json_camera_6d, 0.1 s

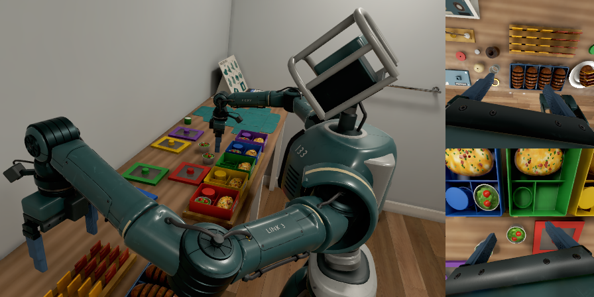R -20 -17 1505, -7 91 41, -6 40 -91, 102. L -281 174 613, -8 90 42, 44 -35 83, 102. Base. Camera 714, 8 -90 -42
{"right": {"position": [-0.020, -0.017, 1.505], "rotation": [0.995, 0.094, -0.027, -0.062, 0.404, -0.913], "gripper": 0.102}, "left": {"position": [-0.281, 0.174, 0.613], "rotation": [-0.894, -0.251, 0.370, 0.440, -0.346, 0.828], "gripper": 0.102}, "base": [0.000, 0.000, 0.000]}

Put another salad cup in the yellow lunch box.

{"right": {"position": [-0.038, -0.003, 1.525], "rotation": [0.996, 0.083, 0.016, -0.020, 0.416, -0.909], "gripper": 0.102}, "left": {"position": [-0.280, 0.173, 0.613], "rotation": [-0.894, -0.252, 0.370, 0.440, -0.347, 0.828], "gripper": 0.102}, "base": [0.000, 0.000, 0.000]}
